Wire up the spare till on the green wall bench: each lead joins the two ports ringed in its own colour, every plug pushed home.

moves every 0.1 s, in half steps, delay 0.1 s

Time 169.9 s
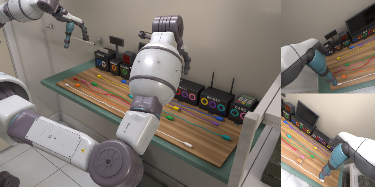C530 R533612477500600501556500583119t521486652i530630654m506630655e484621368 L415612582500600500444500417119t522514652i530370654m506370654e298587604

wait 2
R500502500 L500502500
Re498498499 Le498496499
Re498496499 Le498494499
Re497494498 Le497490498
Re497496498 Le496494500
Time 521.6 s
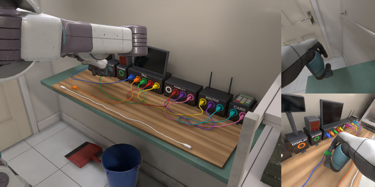C530 R448661576507594533598500479003t527542633i527574635m508556579e490578485 L371654634514596524584501446015t524467633i526416635m509446593e293547577

R531510507498540499500e474494524
R530508512500540500500e472502523
R529514513500538500500
R524518515500538500500
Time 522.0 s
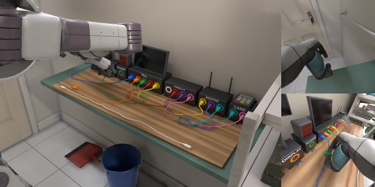C530 R455663577515595529588500453003t527542633i527574635m508556579e485579490 L371654634514596524584501446015t524467633i526416635m509446593e293547577

R519520519501538498500
R515518518501534498500e456536515
R505512510498518499500e471530506
hold
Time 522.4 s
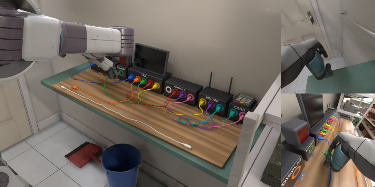C530 R459666581522595524574500433003t527542633i527574635m508556579e477586492 L371654634514596524584501446015t524467633i526416635m509446593e293547577

R503498499501500498500t502520489i504482490
Rt501516491i503486492m500500499
Rt500512494i502489495m500501498
Rt500509495i501492496
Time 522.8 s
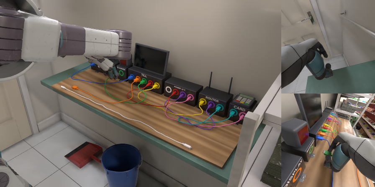C530 R459667581522594524574500432003t526542633i527574635m508556578e477586492 L371654633514596524584501446015t524467633i526416635m509446593e293547577

Ri501492496m501500500
hold
hold
hold
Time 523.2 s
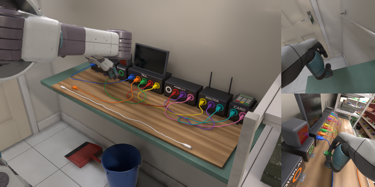C530 R459667581523594524574499433004t525541633i527574635m509556578e477586492 L371654634514596524584501446015t524467633i526416635m509446593e293547577

R512502514497492501500
R523506531495486501500
R526506537493488500500
R521506534493492500500t502512495i502490495m499500501e479504511
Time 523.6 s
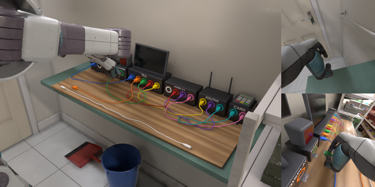C530 R462667585521595522578498437004t525541633i527574635m509556578e476584494 L371654634514596524584501446015t524467633i526416635m509446593e293547577

R516502528t502514494i502488494e482514506
R515502518t502516492i503486492e488516500
R511498513t502518491i503484491e493508500
R506500509t502514493i503487493m500500499e496502500
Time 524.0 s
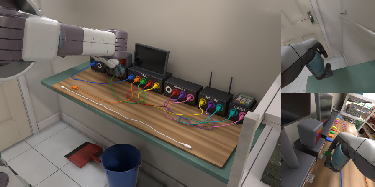C530 R465667590520596521579497439004t525541633i527574635m508556578e472586495 L371654634514596524584501446015t524467633i526416635m509446593e293547577

Rt501510496i501491496
Ri501492496
Ri501492496
Rm500500501
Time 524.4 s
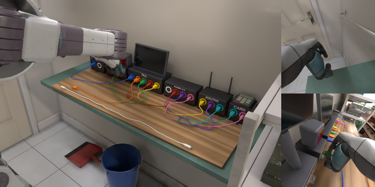C530 R466668590520596521579497439004t525541633i527575635m508556578e472586495 L371654634514596524584501446015t524467633i526416635m509446593e293547577

hold
R501500498499502502500
R504498498497504505500
R504498500
R505500503499502502500
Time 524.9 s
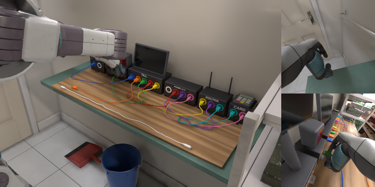C530 R466668590518596520578498438004t525542633i527575635m508556579e472586495 L371654634514596524584501446015t524467633i526416635m509446593e293547577

R502500504
R504500505
R505498508
R505500508
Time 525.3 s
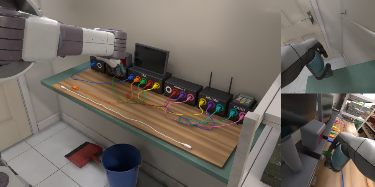C530 R467668591518596519578498437004t524542633i527575635m508556579e471586496 L371654634514596524584501446015t524467633i526416635m509446593e293547577

Rt502511495i502489495
R504502505t503513494i503487494
Rt503515492i503485492
Rt503517491i503483491
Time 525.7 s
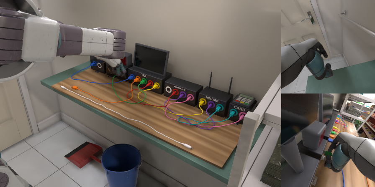C530 R467668591518596519578498437003t524542632i527575635m508556579e471586496 L371654633514596524584501446015t524467633i526416635m509446593e293547577

Rt504519490i503481490
Rt504520489i504480489
hold
hold
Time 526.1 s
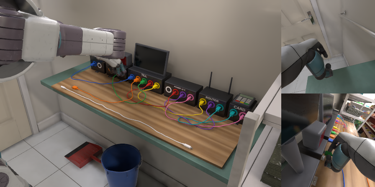C530 R467668591518596519578498437003t524542632i527575635m508556579e471586496 L371654634514596524584501446015t524467633i526416635m509446593e293547577

R505500503t504523487i505478487
R507500504t504524486i505477486
hold
R507500507
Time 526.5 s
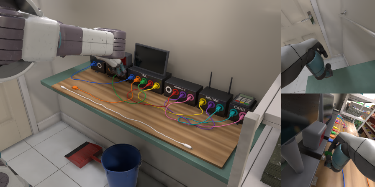C530 R467668591518596519578498437003t524542632i527575635m508556579e471586496 L371654633514596524584501446015t524467633i526416635m509446593e293547577

hold
hold
hold
hold
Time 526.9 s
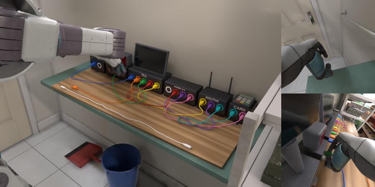C530 R467667591519596519578498437003t524542633i527575635m508556579e471586496 L371654633514596524584501446015t524467633i526416635m509446593e293547577

hold
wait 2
R507502507
R511504509
R512504512
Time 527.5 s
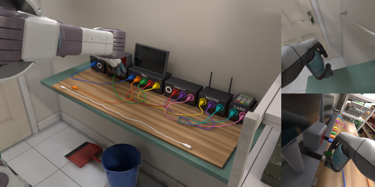C530 R468668592519596519578498437003t523543632i527575635m508556579e471586496 L371654633514596524584501446015t524467633i526416635m509446593e293547577

R512502514
R514500516
R513500517t505523488
hold
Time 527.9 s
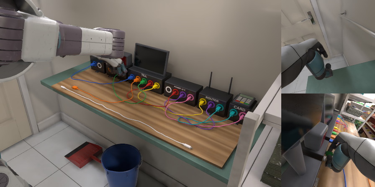C530 R468668592518596519578498437002t521544632i527575635m508556579e470586497 L371654633514596524584501446015t524467633i526416635m509446593e293547577

R511500513
R506502509
R502502504
hold
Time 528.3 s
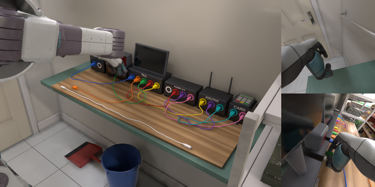C530 R469668592518596520578498437002t520544632i526575635m508556579e471585496 L371654633514596524584501446015t524467633i526416635m509446593e293547577

R502502504
hold
hold
R501500503t503512495i502487494
R500500500t499500500i500499500
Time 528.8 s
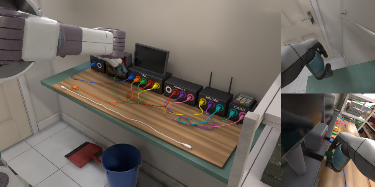C530 R468668592518596520578498437002t521544632i527575635m508556579e471585496 L371654633514596524584501446015t524467633i526416635m509446593e293547577

R499502497t500499500i500501500
hold
R499500497t501499500i500501500
R498498496
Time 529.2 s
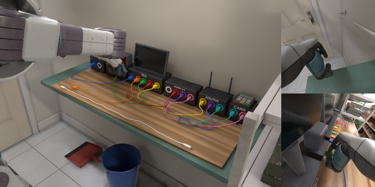C530 R468668592518596519578498437005t520542632i526577636m508556579e471586496 L371654634514596524584501446015t524467633i526416635m509446593e293547577

R492500490t500495500i499504500m500500501
R484504483t501494500i499505499m500499506
R482504480t503495500m500500507
R484502481t503498501i500501500m500500507
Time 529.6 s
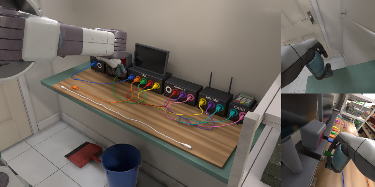C530 R466668589518596520578498437011t521537632i526581635m508555582e473586495 L371654634514596524584501446015t524467633i526416635m509446593e293547577

R489500487i500499500m500500507
Rm500499506
Rm500499505
Rm500499503
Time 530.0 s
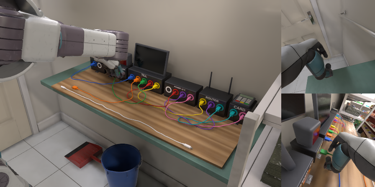C530 R464668587519596519578498437012t524536633i526581635m508555590e474587494 L371654634514596524584501446015t524467633i526416635m509446593e293547577

Rm500500502
hold
hold
R501498503
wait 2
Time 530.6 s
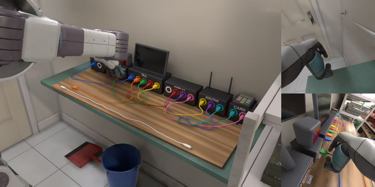C530 R464668587518596519578498437012t524536633i526581635m508554593e474587494 L371654634514596524584501446015t524467633i526416635m509446593e293547577

hold
R502506497t500501500i500498500
R503510495t500504500i500495500
R504510498
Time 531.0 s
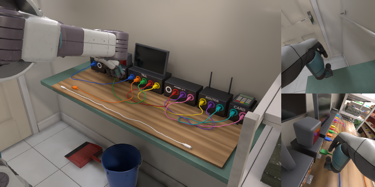C530 R465670587518596519578498437008t524538633i526578635m508554593e474587494 L371654634514596524584501446015t524467633i526416635m509446593e293547577

Ri500495500
Rt500502500i500495500
Rt500502500i500495500
R498498499t500502500i500495500
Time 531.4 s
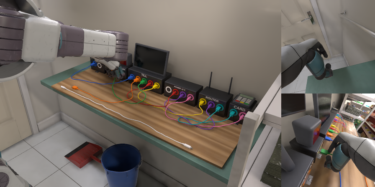C530 R465670587518596519578498437003t524541633i527573635m508554593e474587494 L371654634514596524584501446015t524467633i526416635m509446593e293547577

Rt500503500i500495500
R499494502t500504500i500495500
R500492504t500504500i501495500
R504494509t500504500i500495500
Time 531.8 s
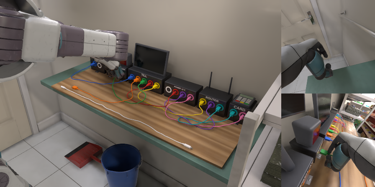C530 R465669587518596519578498437000t524544633i527569636m508554593e474587494 L371654634514596524584501446015t524467633i526416635m509446593e293547577

R508498514t500504500
R514500520t501503498i501494497
R518498525t502512494i503485491m500500497
R519500526t504519489i505477485m500499496
